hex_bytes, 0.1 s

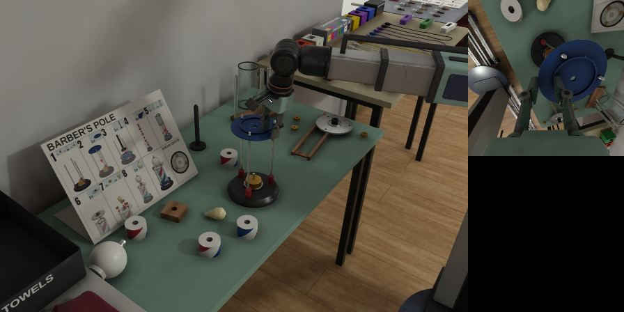R 101 643 1072, -12 98 13, -67 -17 72, 29. Base. Camera 893, 0 56 83, 100 0 0

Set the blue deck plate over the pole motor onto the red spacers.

8017E18AF800800800CCE800800800
